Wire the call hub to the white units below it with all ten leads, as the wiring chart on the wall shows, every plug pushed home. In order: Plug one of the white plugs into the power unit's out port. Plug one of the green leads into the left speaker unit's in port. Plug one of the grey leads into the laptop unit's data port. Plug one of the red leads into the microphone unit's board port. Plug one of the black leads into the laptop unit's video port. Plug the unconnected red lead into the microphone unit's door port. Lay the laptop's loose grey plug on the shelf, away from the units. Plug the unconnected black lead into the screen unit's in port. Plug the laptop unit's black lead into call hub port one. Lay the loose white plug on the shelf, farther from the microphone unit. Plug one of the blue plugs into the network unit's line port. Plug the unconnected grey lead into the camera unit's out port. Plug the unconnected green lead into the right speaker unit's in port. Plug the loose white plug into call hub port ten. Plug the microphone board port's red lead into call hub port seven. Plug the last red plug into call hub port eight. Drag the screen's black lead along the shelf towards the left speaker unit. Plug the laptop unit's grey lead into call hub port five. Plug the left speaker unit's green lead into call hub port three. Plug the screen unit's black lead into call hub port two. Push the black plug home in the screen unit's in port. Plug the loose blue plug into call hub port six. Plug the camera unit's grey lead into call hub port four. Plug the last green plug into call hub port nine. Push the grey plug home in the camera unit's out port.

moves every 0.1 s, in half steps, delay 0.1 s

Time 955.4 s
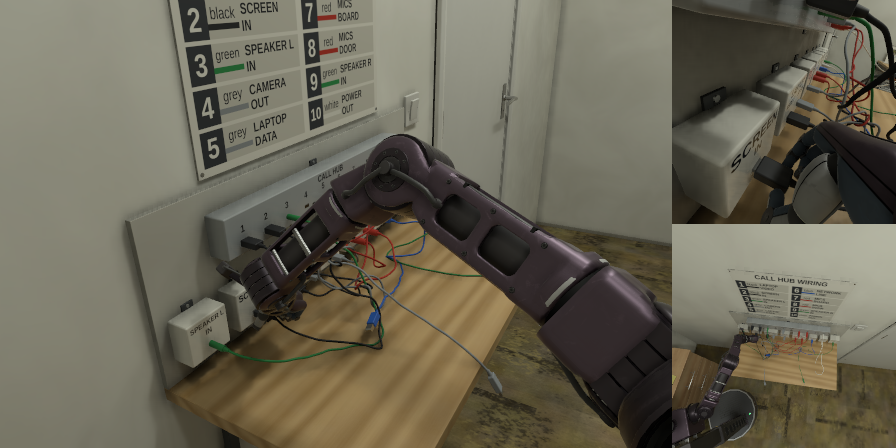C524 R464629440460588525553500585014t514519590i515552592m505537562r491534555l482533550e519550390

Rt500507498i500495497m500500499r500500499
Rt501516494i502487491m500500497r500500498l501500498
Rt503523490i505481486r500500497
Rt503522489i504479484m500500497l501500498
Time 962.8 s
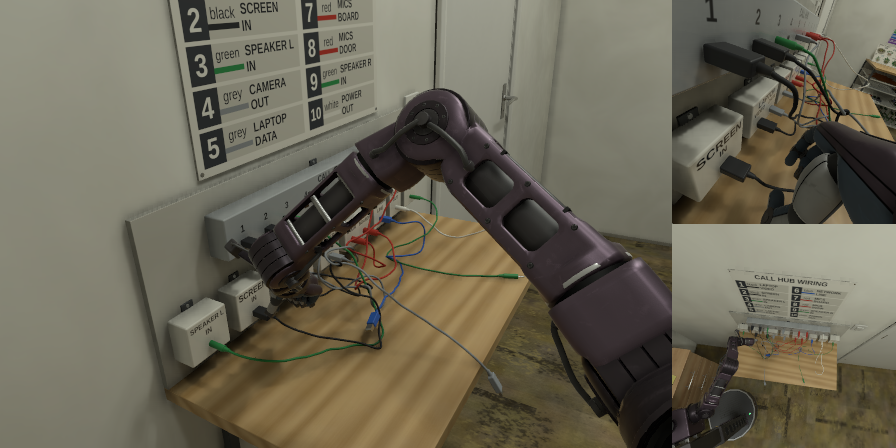C524 R474616429464590523556502583018t514519591i514561592m505537562r492534555l482534548e528538390

R550420443500496496500
R539408457
R530406470
R519418480
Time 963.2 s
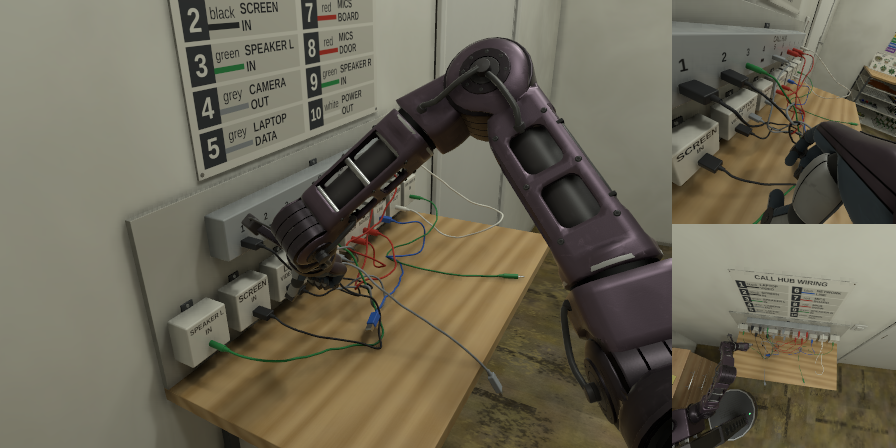C524 R483600418465591522554500584018t514519591i514561592m505537562r492534555l482533550e540525386

R513440485
R506468490
hold
hold
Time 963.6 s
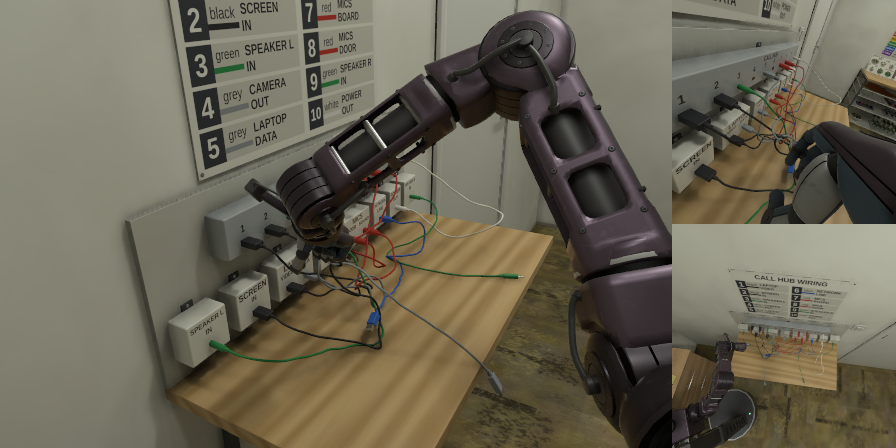C524 R486589416465591522554500584018t514519591i514561592m505537562r492534555l482533550e548519383

hold
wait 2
Rt500498503i499503504
Rt500491510i498511511
Rt500480513i499521512
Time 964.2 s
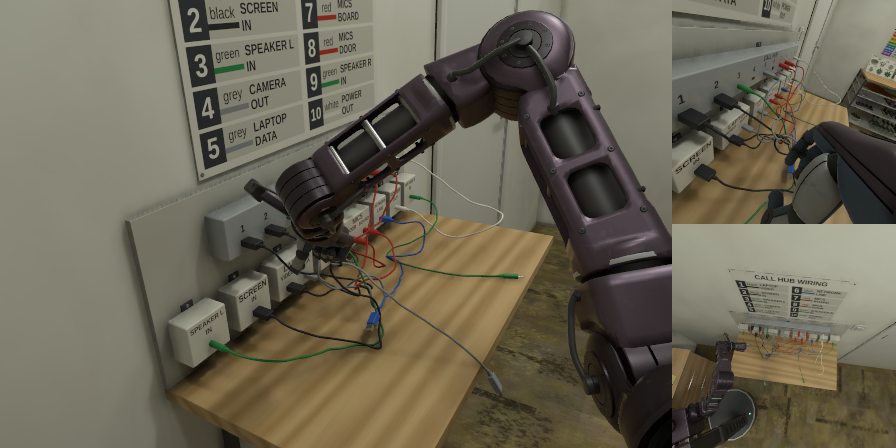C524 R485589416465591522554500584020t514517593i513563595m505537562r492534555l482533550e547519383

Rt501476509i501520507
Rt499481502i501515500
hold
hold
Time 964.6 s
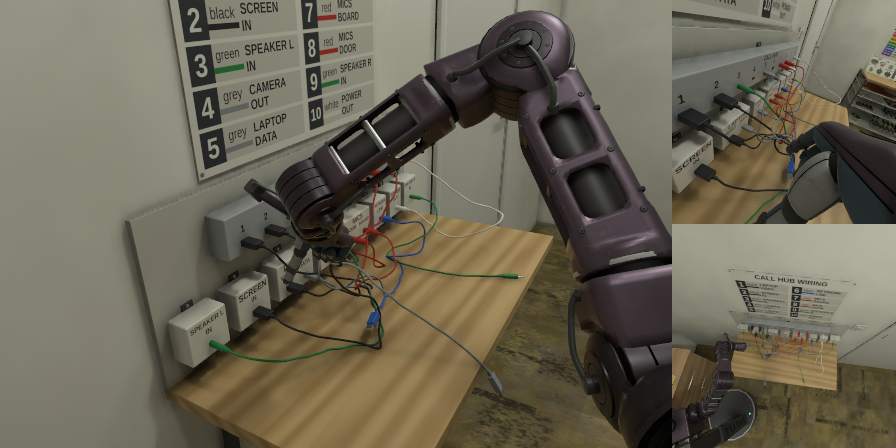C524 R485589416465591522554500584058t514492604i513588604m505537562r492534555l482533550e547519383

hold
hold
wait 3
R521492492499494498500t500514501i500490501
R541486485498486496500t500517501i500488501
